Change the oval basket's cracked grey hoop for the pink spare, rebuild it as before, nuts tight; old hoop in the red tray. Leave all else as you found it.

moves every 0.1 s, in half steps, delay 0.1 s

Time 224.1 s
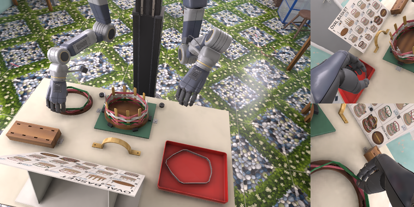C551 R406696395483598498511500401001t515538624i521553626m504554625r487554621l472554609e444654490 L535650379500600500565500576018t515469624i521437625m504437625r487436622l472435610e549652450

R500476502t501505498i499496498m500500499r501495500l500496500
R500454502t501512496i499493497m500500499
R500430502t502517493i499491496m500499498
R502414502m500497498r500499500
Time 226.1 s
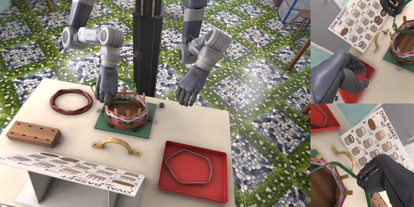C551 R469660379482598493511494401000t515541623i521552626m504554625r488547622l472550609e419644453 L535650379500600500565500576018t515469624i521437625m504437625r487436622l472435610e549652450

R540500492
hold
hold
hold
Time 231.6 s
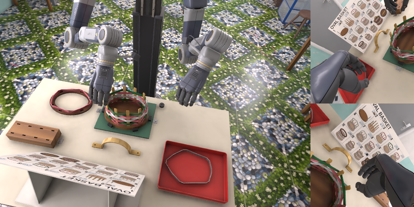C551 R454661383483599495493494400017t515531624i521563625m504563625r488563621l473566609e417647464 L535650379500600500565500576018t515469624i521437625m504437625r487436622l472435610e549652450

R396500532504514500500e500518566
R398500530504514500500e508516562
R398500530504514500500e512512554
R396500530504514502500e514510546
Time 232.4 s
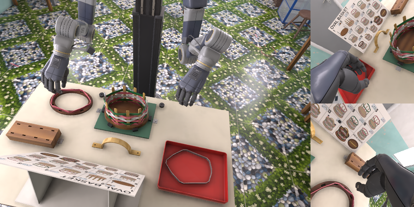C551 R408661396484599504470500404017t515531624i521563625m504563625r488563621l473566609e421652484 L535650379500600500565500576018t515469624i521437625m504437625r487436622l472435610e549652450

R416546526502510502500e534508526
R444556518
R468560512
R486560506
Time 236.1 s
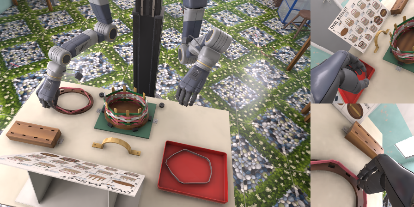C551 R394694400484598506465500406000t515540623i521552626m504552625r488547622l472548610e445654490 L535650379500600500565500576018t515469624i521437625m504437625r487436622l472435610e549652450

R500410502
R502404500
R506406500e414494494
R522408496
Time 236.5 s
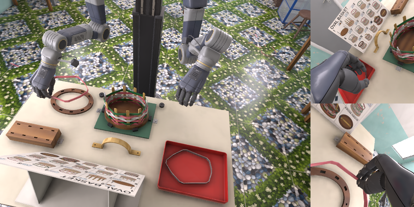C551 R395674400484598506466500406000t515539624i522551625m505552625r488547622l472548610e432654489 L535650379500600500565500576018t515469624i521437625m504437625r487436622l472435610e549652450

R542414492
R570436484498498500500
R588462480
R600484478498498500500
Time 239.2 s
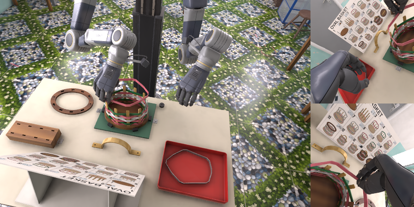C551 R462660383481598499467493406000t515539624i522551625m505552625r488547622l472548610e423644451 L535650379500600500565500576018t515469624i521437625m504437625r487436622l472435610e549652450

R498512502
R500510502498504500500
hold
hold
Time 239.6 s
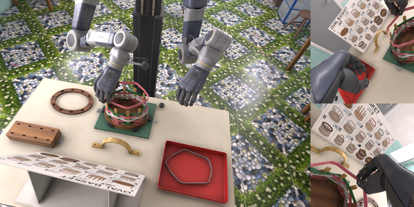C551 R462663382482598497461490408000t515539624i522551625m505552625r488547622l472548610e423645452 L535650379500600500565500576018t515469624i521437625m504437625r487436622l472435610e549652450

hold
R498500504
R498502504
R500508504t502514495i498490496
R500512502
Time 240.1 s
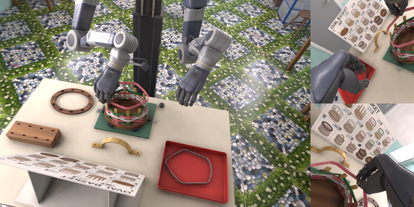C551 R462663382482598497461490408000t515539624i522551625m505552625r488547622l472548610e423645453 L535650379500600500565500576018t515469624i521437625m504437625r487436622l472435610e549652450

R500516502
R500516502
R500516502
R500514502
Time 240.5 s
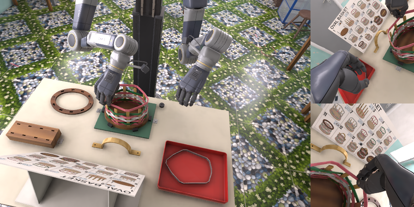C551 R462667382482598497461490408000t515539624i521551625m505551625r488547622l472548610e424646455 L535650379500600500565500576018t515469624i521437625m504437625r487436622l472435610e549652450

hold
hold
hold
R498508502498498498500
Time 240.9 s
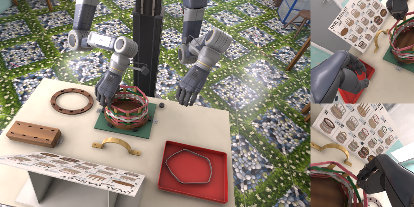C551 R462669382482598497461490408000t515539624i521551625m505551625r488547622l472548610e424646456 L535650379500600500565500576018t515469624i521437625m504437625r487436622l472435610e549652450

R498516502
R498520502500498498500e494502508
R500518502t502511496i499493497m500497499
R500510502500498498500t501504499i500498499m500499500
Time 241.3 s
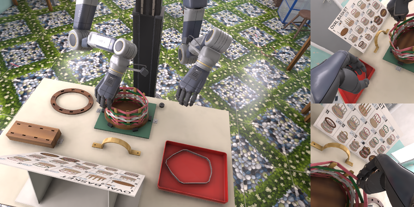C551 R462672382483598496463490408000t515539624i521551625m505551625r488547622l472548610e423647458 L535650379500600500565500576018t515469624i521437625m504437625r487436622l472435610e549652450

Rt500499500i500501500m500501500r500501500l500501500
Rt500498500i500502500m500502500r500503500l500503500
Rt500497500i500503500m500504500r500504500l500504500
Rt500497500i500503500r500504500l500504500
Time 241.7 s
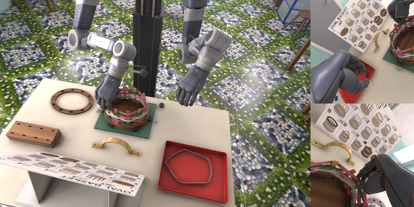C551 R462673382484599496463490408001t515537624i521553626m505553625r488549622l472550609e423648459 L535650379500600500565500576018t515469624i521437625m504437625r487436622l472435610e549652450

Rt500498500i500503500m500503500r500503500l500503500
Rt500501500i500504500m500503500r500508500l500508500
Rt500498500i500506500m500505500r500510500
R498486502t500496500i500507500m500506500r500510500l500509500
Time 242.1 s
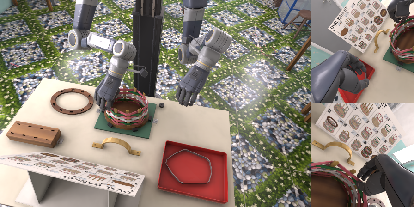C551 R462673382484599496463490408007t515535624i521557625m504557625r488555621l472557609e423647459 L535650379500600500565500576018t515469624i521437625m504437625r487436622l472435610e549652450

R498472502l500508500
R500458502
R500454502l500503500
R494460504
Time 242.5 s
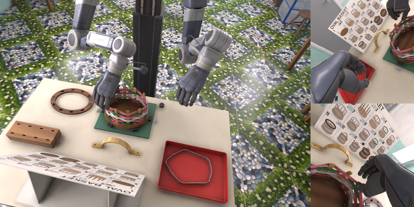C551 R462668382484599496463490408016t515531624i521563625m504562625r488563621l472565609e423646456 L535650379500600500565500576018t515469624i521437625m504437625r487436622l472435610e549652450

R490470508t500496500i500504500m500505500r500504500l500504500
R484482510500492500500t500489500i500511500m500511500r500511500l500510500
R478492512502484500500l500510500
R462498520504476498500
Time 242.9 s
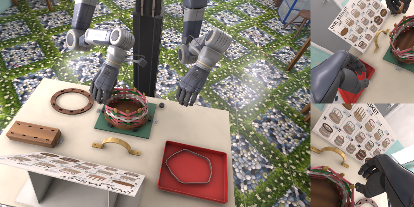C551 R460661383484599496465490407025t515527624i521567625m504567625r488567622l472570610e422646455 L535650379500600500565500576018t515469624i521437625m504437625r487436622l472435610e549652450

R446500530504468498500e478520582
R436500536504464498500e490522598
R432500536504462498500e510522600
R432500534504462496500e528518590
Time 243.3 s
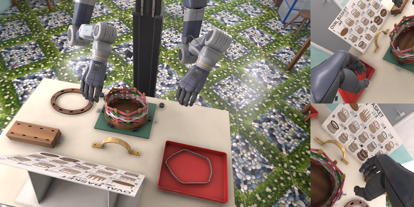C551 R448661390487599495490494401039t515520624i521574625m504573625r488574622l472576609e419651477 L535650379500600500565500576018t515469624i521437625m504437625r487436622l472435610e549652450

R430498534504462498500e534512572
R430498534504462498500e526506550
R430500536504462498500e504502534
R428500536504462498500e476496524
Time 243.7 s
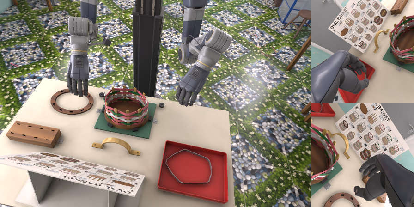C551 R434661397491599494519496402039t515520624i521574625m504574625r488574622l472576609e425653489 L535650379500600500565500576018t515469624i521437625m504437625r487436622l472435610e549652450

R428500536504460498500e454488518
R430500536504460498500e440482516
R432500536504462498500e434478516
R434500536504462498500
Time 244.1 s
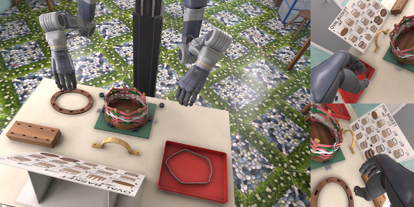C551 R418661404494600495547498412039t515520624i521574625m504574625r488574622l472576609e414649493 L535650379500600500565500576018t515469624i521437625m504437625r487436622l472435610e549652450

R436500534504460496500
R440500532504460496500
R446500528504462498500
R458500522504462498500
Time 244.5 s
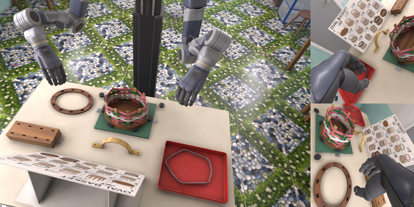C551 R405661411498600496571499429039t515520624i521574625m504574625r488574622l472576609e401643495 L535650379500600500565500576018t515469624i521437625m504437625r487436622l472435610e549652450

R464504520504462498500
R460514522504468498500
R454530526504474498500
R454556524502484500500
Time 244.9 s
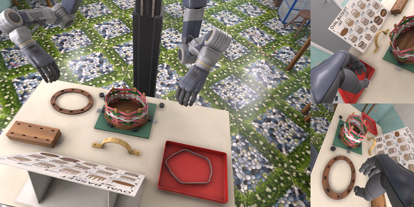C551 R395664416500600499586499449039t515520624i521574625m504574625r488574622l472576609e394638494 L535650379500600500565500576018t515469624i521437625m504437625r487436622l472435610e549652450

R462578520e508504512
R480584514e516510510
R494578506
R502576502
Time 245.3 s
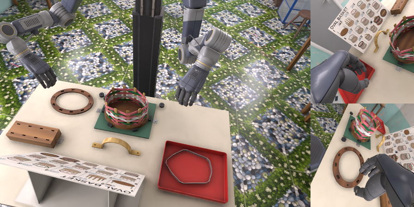C551 R389680419501600499589499454039t515520624i521574625m504574625r488574622l472576609e397640495 L535650379500600500565500576018t515469624i521437625m504437625r487436622l472435610e549652450

R502572502
R502546502
hold
hold
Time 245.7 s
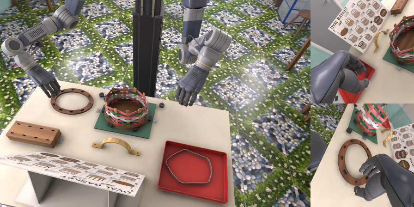C551 R389693419500600500589499454039t515520624i521574625m504574625r488574622l472576609e400642495 L535650379500600500565500576018t515469624i521437625m504437625r487436622l472435610e549652450

hold
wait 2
R502498500
R502496500
hold
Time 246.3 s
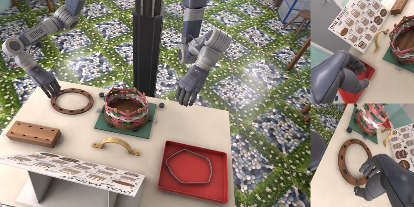C551 R389692419500600499589500454039t515520624i521574625m504574625r488574622l472576609e400642495 L535650379500600500565500576018t515469624i521437625m504437625r487436622l472435610e549652450

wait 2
Rt500499501i500501501
Rt500492502i499509502m500490495r500495498l501499500
Rt500481502i497521501m500477479r500481487l503485496
Rt500473499i495527498m501472461r501469468l506467481
Rt500476497i495522496m502481456r502473454l506466463
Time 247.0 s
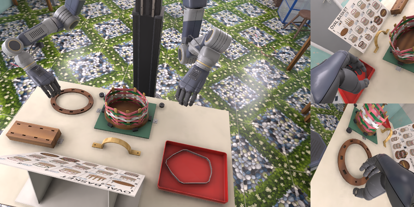C551 R389692419500600499589500454050t515507626i519589627m504556612r488561614l474567608e400642495 L535650379500600500565500576018t515469624i521437625m504437625r487436622l472435610e549652450

Rm501493471r502485463l504479458
Rm500498490r501496480l502494472
Rm500500497
Rr500500498
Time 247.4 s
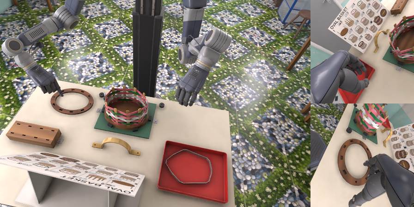C551 R389692419500600499589500453070t515488623i515602625m506543577r490539571l479538564e400642495 L535650379500600500565500576018t515469624i521437625m504437625r487436622l472435610e549652450

Rr500500498l500500498
Rr500500498 Lt500501501i500498501m500501500
Rr500500498l500500498 Lt500510502i500488502m501508494r501505497l501501499
Lt500525502i498473502m502518477r502519484l504512494
Rr500501499 Lt500536499i495464498m502517462r502524465l507526477
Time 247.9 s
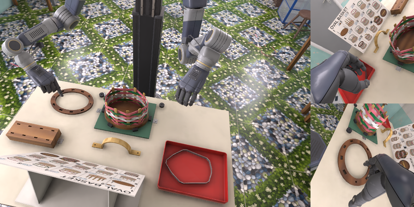C551 R389692419500600499589500454070t515488623i515602625m506543575r490539568l479538561e400642495 L535650379500600500565500576029t515479626i520424628m504446617r488444617l474438608e549652450

Rr500501499l500501499 Lt500533497i495470496m502510460r502517452l506524463
Lm501501476r500505462l502512461
Rr500501499 Lm500500488r500499480l500502476
Lm500501495r500500496l500499488
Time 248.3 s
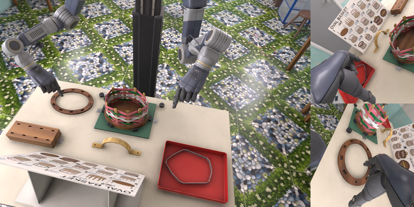C551 R389692419500600499589500454070t515488623i515602625m506543575r490540567l479539560e400642495 L535650379500600500565500576071t515511623i515395624m506456578r490460568l478461565e549652450

Lr501500498
R502482502t500508502i500491501 L482500510500506500500t500493501i499508501l500500496
R502452502t500512502i500488501 L448500524500516500500t500489501i499511501m500500499
R500428502t500513501i500490500e478484504 L418502536500522500500t500486501i500512501l500500499
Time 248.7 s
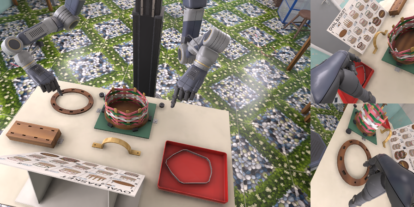C551 R389687419500600499589500454060t515494625i515594627m506543575r490540566l479539560e399641495 L530650381500600500569500572061t515506624i515402625m506457575r490460566l478461560e548653451

R500414502t500510498e470478502 L404502542500526500500t500489497i500513492
R502432502t500509493i500494490 L398502544500528500500t500489491i500513487
R502472502t500511487i500490484 L398502544500528500500t501487483i501512483
R502520500t501511484i501490483 L398504544500528502500i502510489
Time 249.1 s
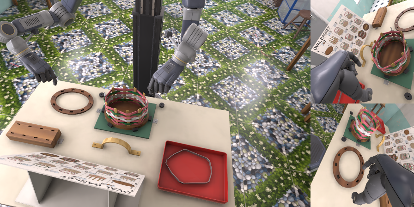C551 R389674419500600499589500454039t515509619i515582618m506543575r490540566l479539560e395638495 L508651390501600500582499557036t516489616i515420613m506457574r491460566l478461560e546653454

R502562500t501511488i501492490 L398502544500528502500t501491490i501504495
R504580502t500503497i500499499m500500499l500500499 L398502544500528502500t500496496i501503499
R502574502500500500500t500501498i500499499l500499500 L398502542500528502500t500497499i500502500
R502550502t500502499i500498499 L400502542500528502500
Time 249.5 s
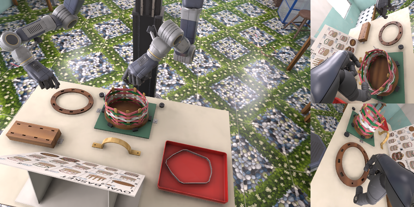C551 R389689419500600500589499453029t516517609i516577609m506544574r490540566l479539559e399642495 L485652400500600500593499538025t516481606i517425608m506457574r491460566l478461560e543653451

R502520502t500507497i501493497m500500498r500500498l500500499 L402502542500528500500t500496499i500504499m500500498r500499498l501499498
Rt500500499i500498500m500500501r500499500l500501500 L408506538500528500500t500499500i500502500m500500499r499500500l501500500
Rt500501499i500499500m500500501r500499500 L412510534500526502500i500499500m500500501
Ri500502501r500500501 L410516528500518502500m500500501r500500501l500500501
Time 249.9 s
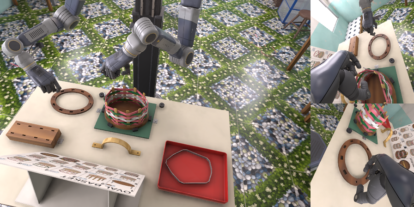C551 R389692419500600500589500454024t516519606i517573607m506543574r490540566l478539559e400642495 L464653408501600500598499518022t516480606i517428607m506457573r490460566l479461559e538650443

Ri500501500 L406526522500508502500
L402538516
L404548510
L418558504
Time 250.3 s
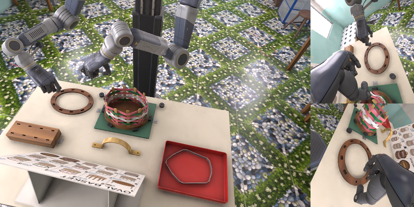C551 R389692419500600500589500454023t516520606i517574607m506543574r490540566l478540560e400642495 L442661411501600501599499514024t516480607i516426607m506457574r490460566l479461560e530647438

L438568502
L462580500
L486592500
L500596500
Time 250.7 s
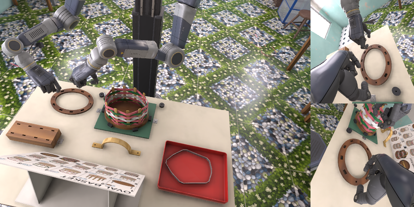C551 R389692419500600500589500454023t516520606i517574607m506543574r490540566l478540560e400642495 L432678412501600501599499514024t516480607i516426607m506457574r490460566l479461560e528647439

L504590500
L504564500
L504528500
L502504500
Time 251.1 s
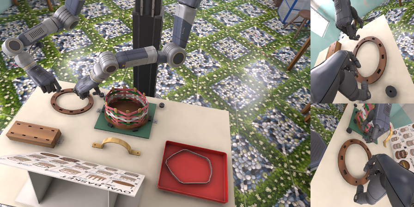C551 R389692419500600500589500453023t516520606i517574607m506543574r490540566l478540560e400642495 L433692412501600501599499514024t516480607i516426607m506457574r490460566l479461560e530649442

hold
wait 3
L504496500
hold
hold
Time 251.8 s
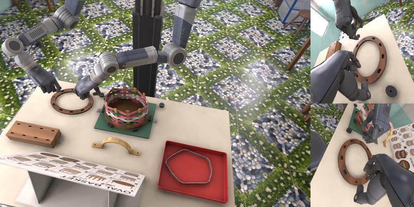C551 R389692419500600500589500454023t516520606i517574607m506543574r490540566l478540560e400642495 L433692411500600500599500514024t516480607i516426607m506457574r490460566l479461560e530649442

hold
R506526506500502500500 L504528504500504500500
R510552512500504500500 L506554506500506502500
R508550510500504500500e512508504 L506552506
R504534504 L504534502
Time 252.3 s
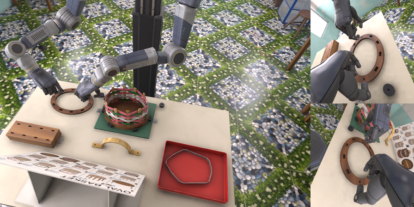C551 R390699420501600500588499452023t516520606i517574607m506543574r490540566l478540560e403644495 L433699412500600501599500512024t516480607i516426607m506457574r490460566l479461560e531649444

R502528502 L502528502
R502526502 L502526502
R502516502 L502516502
hold
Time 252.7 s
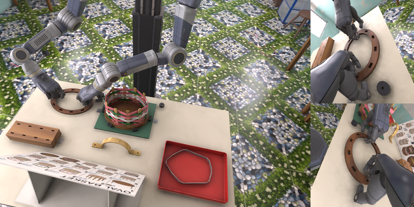C551 R390706421501600500587499451023t516520606i517574607m506543574r490540566l478540560e403644495 L433705412500600500599500512024t516480607i517426607m506457574r490460566l479461560e531649444

hold
Rt501503501i500497501 Lt500496500i500504501
Rt501510501i501489501 Lt501488500i501511501
R500500502t501511500 Li501512501
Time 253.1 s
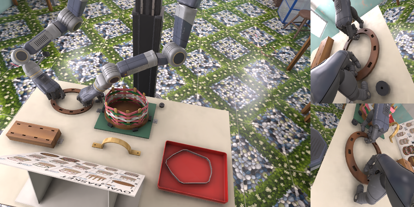C551 R390705420501600500587499451019t516523606i517570607m506543574r490540566l478540560e403644495 L433705412499600500599501512018t516476607i517430608m506457574r490460566l479461560e531649444

Rt501510500i501489501 Lt501491500i501511500
Ri501495500 Li501505500
Rt500497500i500499500 Lt500506499i501502499
Rt500497498i501496497m500500498r500500498l501500498 Lt500503498i501505497m500500498r500500498l500500498
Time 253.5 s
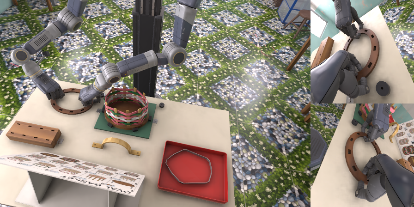C551 R390705420501600500587499451008t517530607i518563608m506543574r490540566l478540560e403644495 L433705412499600500599501512008t517470607i518437609m506457574r490460566l479461560e531649444

Rt500501497i501493496m500500497r500500497 Lt500498497i501508496m500500497r500500497
R500496502t500503498i501492497m500500497l501500497 L502496500i501508496m500500497l501500497
R500478502t501506498i502490497m500500497r500500497 L504478500t501493498i502510496m500500497r500500497
R498454502t501506498m500500497r500500497l500500498 L504454500t501494498i502511496m500500497r500500497l501499498
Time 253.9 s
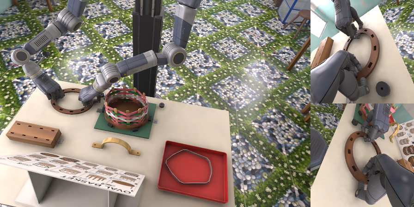C551 R390704420501600500588499452008t517529606i518562607m506543571r490540563l479540557e403644495 L433704412500600500599500512008t517470606i518438608m506457571r490460563l479461557e531650444

R498426502t501507498i502489496m500500497r500500497l500500498 L504426500m500500497l500500498
R500406504t500506497m500500497r500500497l500500498 L502406500i501512494m500500497r500500497l500500498
R502394504i501488495m500500497r500500497l500501498e474482508 L504398500m500500497l500500498
R504394502m500500497l500501498e468478504 L508396498
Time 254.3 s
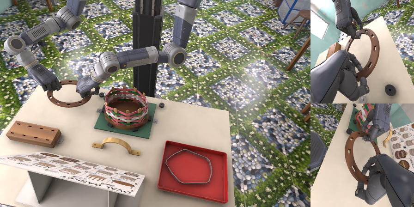C551 R390686420500600499588499452008t518530606i519562609m506544567r490540560l479540554e400642497 L433686412499600500599501512007t517470606i518438609m506457567r491460560l479460554e530649442

R520400496e474482498 L522400494m500500497r500499497l500499498
R540408490m500500497r500501498l500501498 L542410490
R566430484 L570434484
R586456478 L590460478m500499499r499499499l500499499
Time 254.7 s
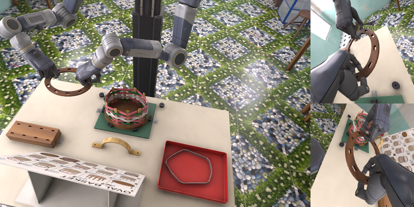C551 R398667418500600499588500452007t517531606i518562609m506544564r490541557l478541552e397640495 L442667410499600500599501512007t518470606i518438609m506457564r491459557l479459552e532648440

R598480476m500502499r499501499l500501499 L600484474
R602494474500500500500e520516480 L604496472
R602500474 L604502472t500495497m500499499r500498499
R600500474i502488493r500502499 L602502474
